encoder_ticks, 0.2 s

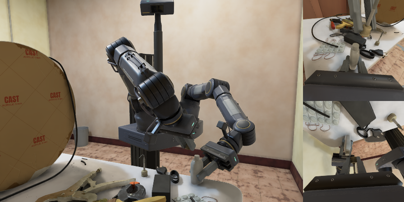R joints 44 39 19 67 4 87 -122, 476 -385 120, -6 63 -77, -100 -8 0, 19. L joints -34 93 -2 33 56 58 77, 497 -364 28, -26 -85 -45, -96 29 0, 22. Torso joints 400. Camera 844 -870 326, -73 67 -12, 68 73 -2
2544,2487,2267,2815,2090,3043,662,19,1661,3110,2021,2421,2690,2709,2928,22,400

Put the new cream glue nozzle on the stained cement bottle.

2554,2541,2283,2762,2136,3078,667,14,1661,3110,2022,2421,2690,2709,2928,17,401
